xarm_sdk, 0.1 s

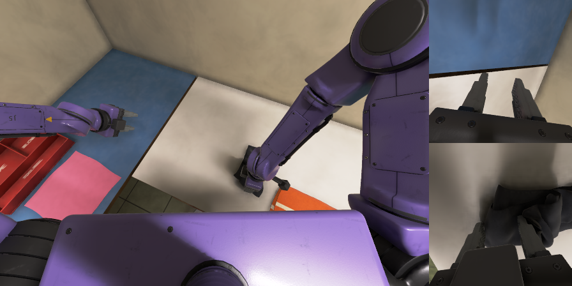R 269 -139 806, 0 0 -100, 95 -33 0, 57. L 474 302 920, 52 -25 -82, 74 -35 57, 42. Base. Camera 113 -2 1460, 44 -1 -90, -2 -100 0
right.set_servo_cartesian([268.6, -138.9, 805.5, 180.0, 0.0, 70.9])
right.set_gripper_position(511)
left.set_servo_cartesian([474.3, 301.6, 919.6, 145.0, 0.2, 64.8])
left.set_gripper_position(377)
base.move(0.0, 0.0, 0.0)

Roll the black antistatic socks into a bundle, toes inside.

right.set_servo_cartesian([268.6, -138.3, 796.0, 179.9, 0.0, 70.7])
left.set_servo_cartesian([474.0, 302.3, 919.2, 144.9, 0.2, 64.9])
base.move(-0.1, 0.0, 0.0)
